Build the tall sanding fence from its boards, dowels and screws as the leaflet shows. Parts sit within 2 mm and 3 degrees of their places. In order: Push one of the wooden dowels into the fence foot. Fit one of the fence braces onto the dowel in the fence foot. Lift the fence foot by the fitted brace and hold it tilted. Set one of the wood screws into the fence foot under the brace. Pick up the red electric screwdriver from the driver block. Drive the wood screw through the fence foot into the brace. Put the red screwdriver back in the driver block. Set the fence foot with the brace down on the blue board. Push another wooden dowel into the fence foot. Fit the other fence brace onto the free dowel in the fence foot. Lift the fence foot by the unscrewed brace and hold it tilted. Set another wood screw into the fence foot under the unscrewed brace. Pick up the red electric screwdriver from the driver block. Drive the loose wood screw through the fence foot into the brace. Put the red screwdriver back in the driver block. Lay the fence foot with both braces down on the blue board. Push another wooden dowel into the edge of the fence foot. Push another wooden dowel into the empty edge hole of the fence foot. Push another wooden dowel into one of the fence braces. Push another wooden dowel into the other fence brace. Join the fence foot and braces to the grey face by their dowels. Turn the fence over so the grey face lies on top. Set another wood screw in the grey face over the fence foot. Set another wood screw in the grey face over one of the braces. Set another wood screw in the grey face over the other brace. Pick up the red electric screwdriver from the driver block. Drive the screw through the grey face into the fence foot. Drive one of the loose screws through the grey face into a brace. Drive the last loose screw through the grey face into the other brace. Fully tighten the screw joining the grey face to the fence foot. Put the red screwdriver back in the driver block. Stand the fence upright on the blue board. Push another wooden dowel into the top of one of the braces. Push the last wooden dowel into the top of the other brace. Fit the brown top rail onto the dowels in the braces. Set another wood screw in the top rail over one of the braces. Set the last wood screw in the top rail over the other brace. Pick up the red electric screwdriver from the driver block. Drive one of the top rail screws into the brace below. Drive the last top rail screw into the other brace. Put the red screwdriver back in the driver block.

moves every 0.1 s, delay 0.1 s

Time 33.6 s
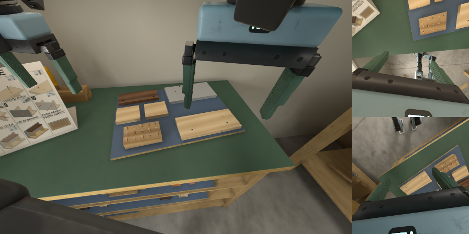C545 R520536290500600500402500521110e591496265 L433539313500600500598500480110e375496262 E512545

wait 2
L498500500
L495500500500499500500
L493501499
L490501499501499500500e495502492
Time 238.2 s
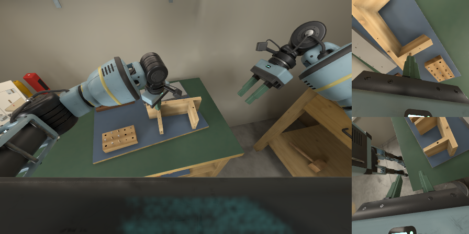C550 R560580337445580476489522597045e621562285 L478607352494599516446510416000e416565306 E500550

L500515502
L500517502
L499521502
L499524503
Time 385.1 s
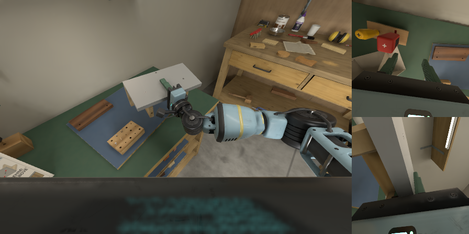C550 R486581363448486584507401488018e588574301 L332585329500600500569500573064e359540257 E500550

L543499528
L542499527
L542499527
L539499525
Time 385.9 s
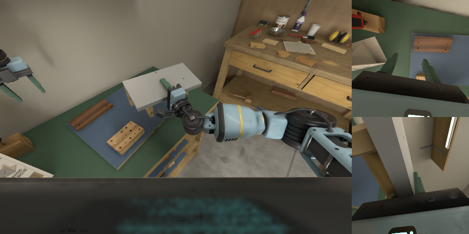C550 R486580363448486584507401488018e588574301 L359585347500600500569500573064e366539271 E500550

hold
hold
B501499501
B502496505
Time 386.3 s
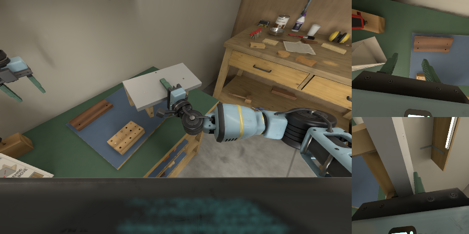C550 R486580363448486584507401488018e588574301 L359585347500600500569500573064e366539271 E500550

B505492510
B507488516
B510483521
B513479526
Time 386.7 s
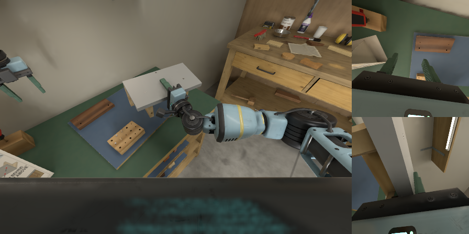C550 R486580363448486585507401488018e588574300 L359585347500600500569500573064e365539272 E500550

B515476530
R501497500502500501500 B517474535
B518471538
R500497499503500502500 B520468541
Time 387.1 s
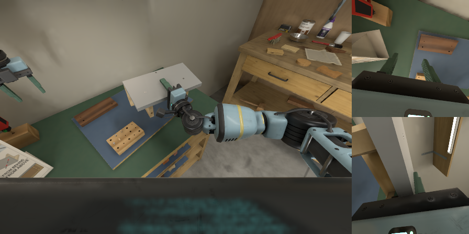C550 R486580363448486584507401488018e588574299 L359585347500600500569500573064e365539272 E500550

B522466544
B523465546
B523464547
B524463548
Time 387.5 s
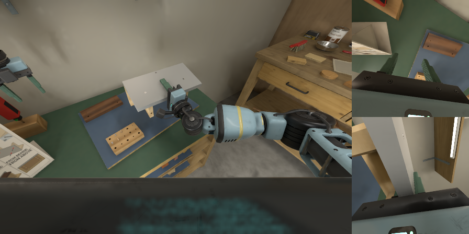C550 R486580362448485584508401487018e587574298 L359585347500600500569500573064e364539272 E500550

B524463549
R500497500 B524463548
B523464547
B522466545
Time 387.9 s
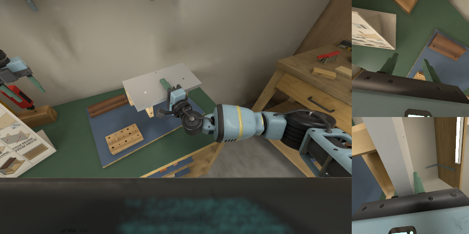C550 R486580363448485584508401487018e587574299 L359585347500600500569500573064e364539272 E500550

B521468542
B519470539
B517472536
B516475533
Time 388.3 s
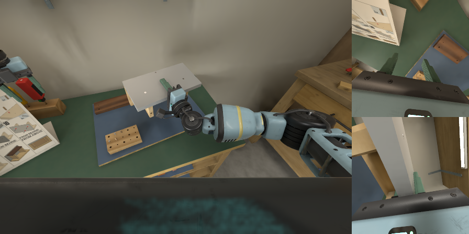C550 R486581363448485584508401487018e588574299 L359585347500600500569500573064e365539272 E500550

B514478529
B511482524
B508485518
B506489513
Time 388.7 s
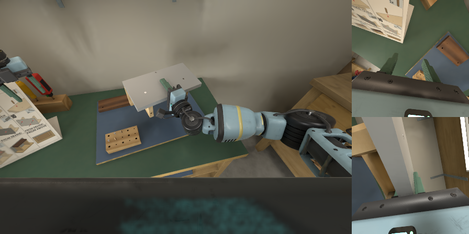C550 R486581362448485584508401487018e588574300 L359585347500600500569500573064e365539271 E500550

B504494508
hold
hold
hold
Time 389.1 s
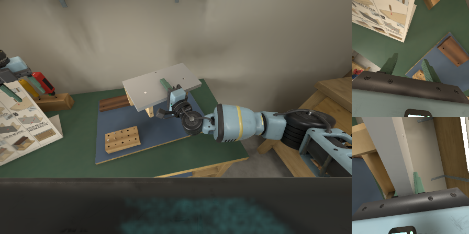C550 R486581362448485584508401487018e588574301 L359585347500600500569500573064e365539271 E500550

hold
hold
hold
hold
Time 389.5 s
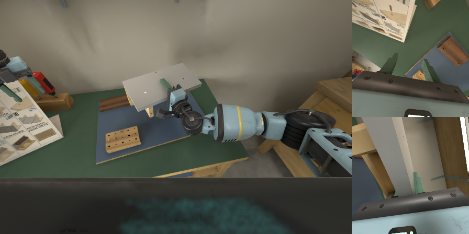C550 R486580363448485584508401487018e588574301 L359585347500600500569500573064e365539271 E500550

hold
R500501500501500501500 L500502499e499505501
R500512500500500501500e501519500 L501513500499500500500e499524505
R500522500500500501500e503538501 L501525500498500500500e497543508
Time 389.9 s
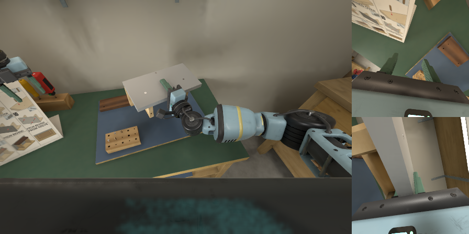C550 R486581362448485584508401487018e588574301 L359585346500600500569500573064e366539271 E500550

R500525500e504547502 L500528500e495551507
R500516500e504542504 L500519500e496549505
R500502499e503526508 L500507499502500500500e498541505
R500494498504500502500e502510508 L500499498502500499500e501530505
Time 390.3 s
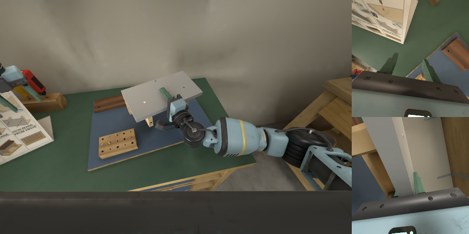C550 R486583352448487585507401489018e590582291 L359587336500600498569502573064e364549263 E500550

R500490498e501500504 L500495499502500499500e502516503
R500492499503500501500e500498501 L500496500
Re500500499
hold
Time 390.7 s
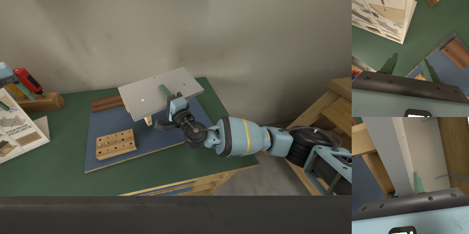C550 R486579349448484584508401486018e590581291 L359583334501600500569500573064e365555262 E500550

L501500499500500500494
R501497501495499502500 L502507494500510500500e495498492
R502495501484499504500e505476510 L505517487500525500490e489497480
R503491501477499505500e506458516 L516523482500532500500
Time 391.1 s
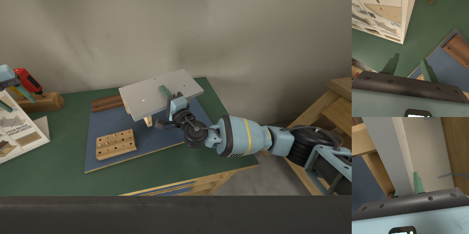C550 R487579350448491585509401495018e590580291 L359585332500600500576500565051e364555261 E500550

R503491501476500505500e505452516 L532523482500532500492
R505493501476501505500e503452513 L542520484500529500500
R506493502476503505500e501451511 L546517485500526500494
R506491501476504505500e500450507 L547515486500524500500
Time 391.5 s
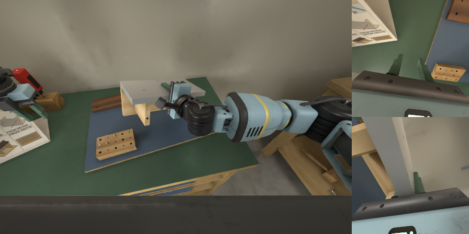C550 R489578350449522583515407534018e593560298 L374594326499600500597500524034e360556252 E500550

R505491500476506504500e497450505 L546515487499522499493
R505490500476507504500e494448502 L547513489499520499500
R505492500476509505500e492458500 L548514490500519500495
R506491500477511506500e492472499 L548510491500517500500
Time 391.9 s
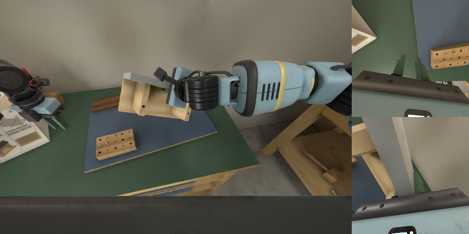C550 R491575351455551573524428565018e591538301 L394601320500600500600500491022e361559253 E500550

R506493500476513506500 L549510491500515499500
R506494501476515507500 L549509492500514499500
R504493500477517507500 L549508492500513500500
R504495500478519507500 L544514493500511500500
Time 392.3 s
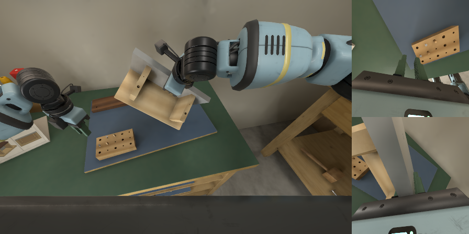C550 R494574351465573558545458579018e588528301 L415605317500600500595500469022e365565259 E500550

R504495500478521507500 L535523495500509500500
R503497500479524507500 L522522496500506500500
R502497500480525507500 L509512498
R502497500481527506500
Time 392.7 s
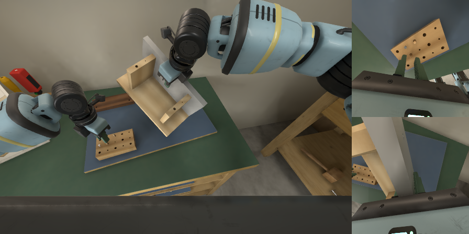C550 R495574351476588542574488567018e581527302 L428613315499600500591501458022e372572266 E500550

R502497500481528505500e481497503
R502499500483529504500
R502499501484530503500 L500500500
R502500501485532503500e480500503
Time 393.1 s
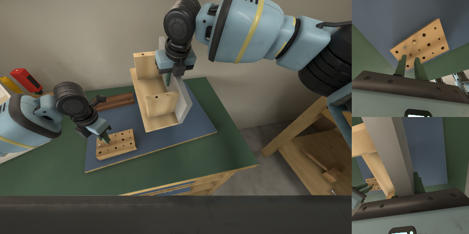C550 R496574352487596525596506529018e573527304 L428614316499600500591500458022e372572266 E500550

R502499501487534503500
R502500500489535502500e483498502
R502502500490536501500
R502502500492537501500
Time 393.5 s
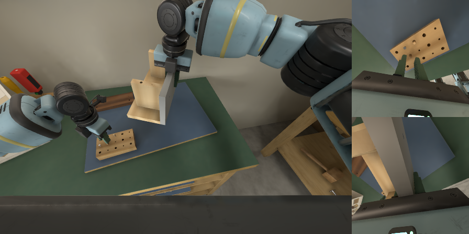C550 R497576352495599510596507474018e565527304 L428614316499600500591500458022e372572266 E500550

R502503500494537501500e489501501
R501501500496527501500
R500498500499511501500
hold
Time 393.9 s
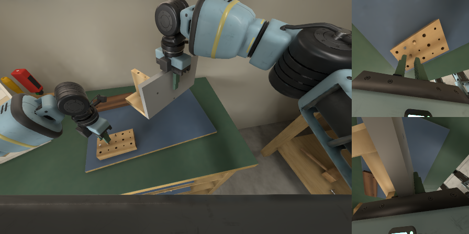C550 R498579353499600503574503433018e559529305 L428615316499600500591500458022e372572266 E500550

R499496500501500501500
hold
hold
R501499500500517501500e500498502
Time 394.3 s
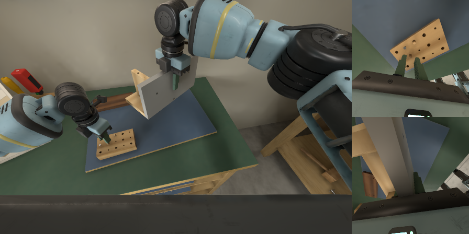C550 R498579353499600502574502433018e559529305 L428615316500600500591500458022e372572266 E500550

R502503500498535501500
R502506501498541501500e498501502
R500505500500539501500e499499501
R501506500501539501500e502501501
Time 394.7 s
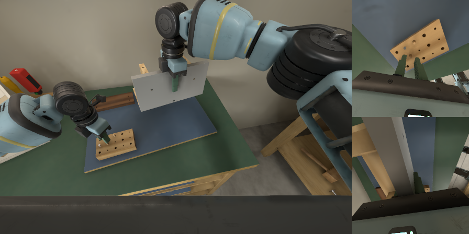C550 R498581353500600500533500406018e558529304 L428614316500600500591500458022e372572266 E500550

R501507499501539501500e503502501
R501507500501540502500e504501501
R501508500501540502500e504501502
R502507501501540501500e503500502
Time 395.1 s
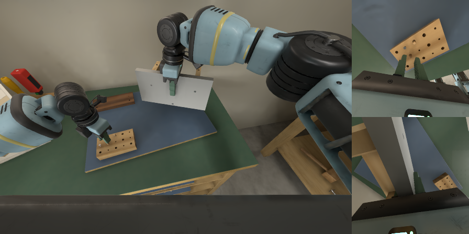C550 R499587353499600500473500404018e559531305 L428614316499600500591500458022e372572266 E500550

R501507500501540500500e500500502
R499506500502540500500e499499501
R498507500501539501500e498499501
R499507500501539501500e498501501
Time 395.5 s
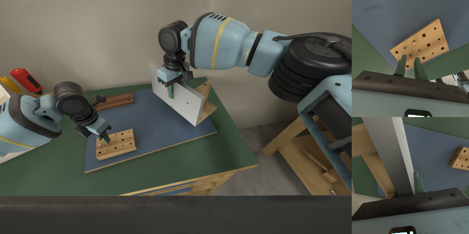C550 R499591353499600502422500438018e560532305 L428614316500600500591500458022e372572266 E500550

R499507500500540500500e496502501
R497506500500540500500e494501501
R496507500499540500500e492502501
R495505501499540499500e489501500
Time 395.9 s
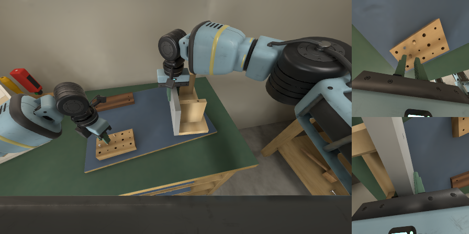C550 R497596353498600502400498495018e559533305 L428614315499600500591500458022e372572266 E500550

R495506501499540499500e488501499
R493507500499540499500e487502499
R493506500499540499500e487502499
R493509499498540498500e486504498
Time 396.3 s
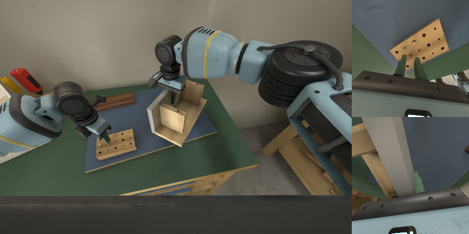C550 R495600355499600502416498554018e556535305 L428614316499600500591500458022e372572266 E500550

R493509500498539499500e485506499
R494517500498535499500e487511498
R496525499498528499500e488513498
R498518499498515499500e492510498
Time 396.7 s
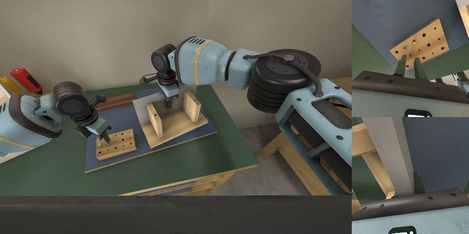C550 R492608355500600501458499591018e550538305 L428614316500600500591500458022e372572266 E500550

R499503499e496503499
Re498499499
R500496498498500500500
R500496499498501500500
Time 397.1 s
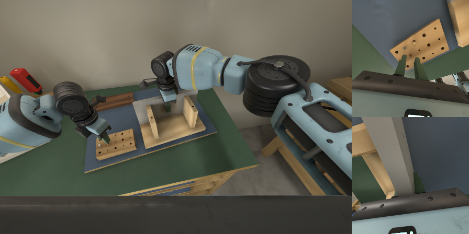C550 R491612355500600501466499594018e548541305 L428614316500600500591500458022e372572266 E500550

hold
hold
R501495499499501500500
hold
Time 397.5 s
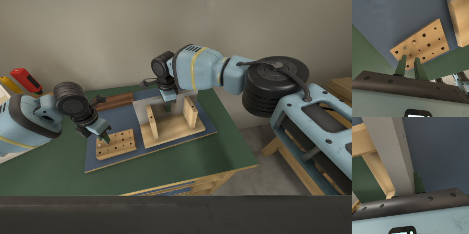C550 R491612355500600500467500594018e548542305 L428614316500600500591500458022e372572266 E500550

R501496499
R500497499498500499500
hold
R500498498 L500503499
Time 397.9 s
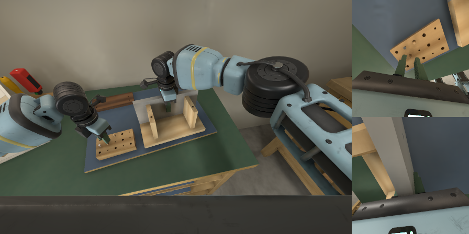C550 R491612355500600500468500595018e548542305 L428614316499600500591500458022e372572266 E500550

R501501498 L500509498
R501504498 L500513497499500499500
R500505499 L500513499
R500503498498501499500 L500510499500500500500
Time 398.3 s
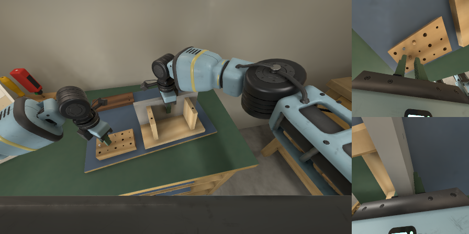C550 R492614355500600500468500595018e548543305 L428618315500600499591499458022e372573265 E500550

R500501498
hold
R500500499
R500503499500500501522 L500500500500500500478
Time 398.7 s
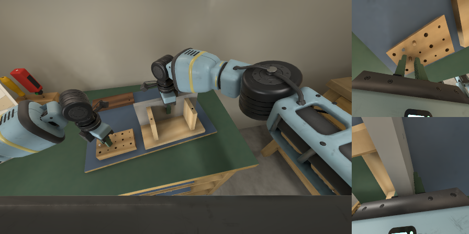C550 R492615355501600499468501595018e547544305 L428620315500600499591500458022e372574265 E500550

hold
hold
hold
hold
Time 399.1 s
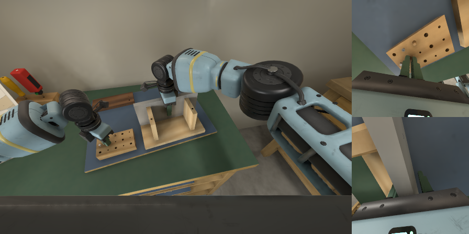C550 R492615355501600500468501595040e547544305 L428620315500600499591500458006e372574265 E500550

hold
R500480499e503485500 L500489501
R500458499e505472500 L502476501500501500500
R501444500 L511466503501503500500e505487515
R506450499 L521466505500507500500e510481525
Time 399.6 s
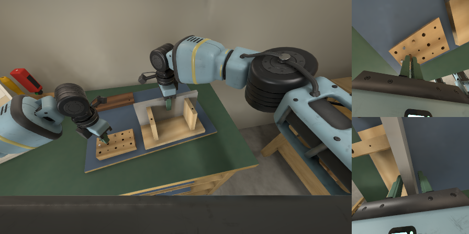C550 R492603355501600500468500595040e548538305 L429613315500600499590500457006e372572266 E500550

R524463499 L532467510500511500500e517474534
R543482498 L540473511500513500500e523473537
R553493497500500500500 L544477512500513501500e528474537
R555496496 L545477512500514501500e531474534
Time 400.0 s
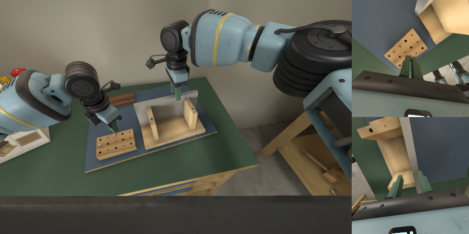C550 R504590354500600500468500595040e559528304 L444600319500600499582500443006e379563279 E500550

R554497496 L544477512500514500500e532472531
R553497496 L543477512500514499500e534474528
R554498496 L543478511500514500500e535474525
R555497497 L542479511501513500500e537477521
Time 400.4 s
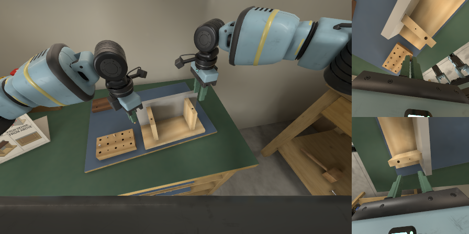C550 R527589351500600500468500595040e582525302 L463591325500600499569499427006e393551293 E500550

R555497496 L537492510501511500500e533489516
R554497496 L529507508500509500500
R553498496 L516510505500506500500
R553496497 L505504502
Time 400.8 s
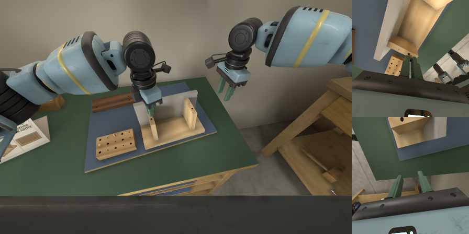C550 R551588350500600499468501595040e600524295 L477589329500600499556499417006e407546300 E500550

R554496496e532500478
R555497496e529500478
R554497496e527502478
R551499497e523503480 L500501500
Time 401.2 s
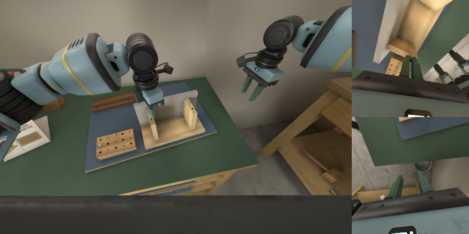C550 R574587348500600499468501595040e615525286 L478590329500600500555500417006e408547301 E500550

R532498498
R512499499
R501499500
hold
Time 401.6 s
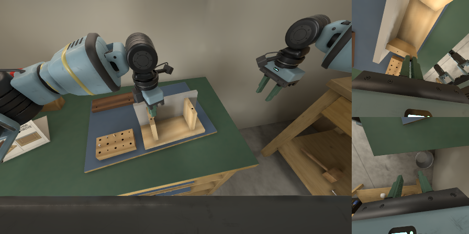C550 R586586347500600499468501595040e621526279 L478589329500600500555500417006e408547301 E500550

hold
hold
hold
hold
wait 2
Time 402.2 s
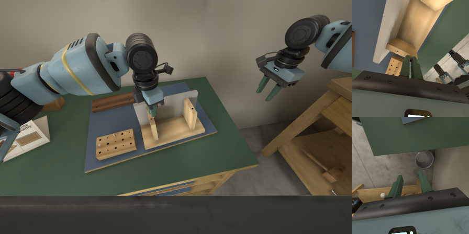C550 R586586347500600499468501595040e621526280 L478589329500600500555500417006e408547301 E500550

L500501501
hold
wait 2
L495501500499499499500
L491503500498498499500
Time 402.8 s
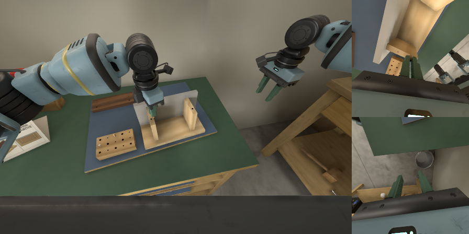C550 R586586347500600499468501595040e621526280 L478590329500600500555500417006e408547301 E500550

L492505500498498499500
L497505500
L500508500
L501510500
